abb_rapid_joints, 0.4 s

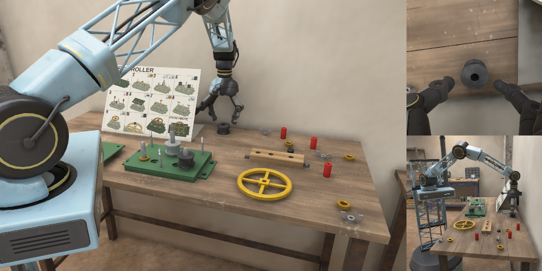R joints -28 57 30 72 -30 58 -72, 645 585 69, 1 0 -100, -70 71 0, 69, tips 0 -47 176, 30 125 157, 0 45 178, -30 124 157. Torso joints 497. Base. Camera 244 -537 510, 24 88 -40, 96 -27 -1
MoveAbsJ [-28.3,57.1,30.4,72.4,-30.4,58.0,-71.6], vmax, fine, tool0;
g_MoveTo 68.6;
Set_thumb [0.0,-47.1,176.2];
Set_index [30.3,124.9,156.9];
Set_middle [0.0,44.8,178.3];
Set_ring [-30.3,124.4,157.2];
Set_torso [496.9];
Set_base [0.0,0.0,0.0];

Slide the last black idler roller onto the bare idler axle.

MoveAbsJ [-28.8,59.2,29.4,72.8,-31.1,55.5,-71.1], vmax, fine, tool0;
g_MoveTo 68.7;
Set_thumb [0.0,-47.8,175.8];
Set_index [30.3,124.8,157.0];
Set_middle [0.0,44.7,178.3];
Set_ring [-30.3,124.2,157.6];
